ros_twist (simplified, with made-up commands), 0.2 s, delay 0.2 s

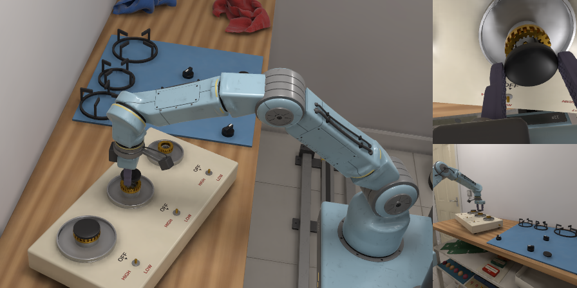R 666 78 143, 1 0 -100, 1 -100 0, 48. Base. Camera 425 1242 1252, 3 -77 -64, -99 -12 9

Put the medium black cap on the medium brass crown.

twist: {linear: {x: -0.001, y: -0.002, z: -0.045}, angular: {x: 0.00, y: 0.00, z: 0.00}}
gripper: {position: 0.044}
cmd_vel: {linear: {x: 0.000, y: 0.000}, angular: {z: 0.00}}
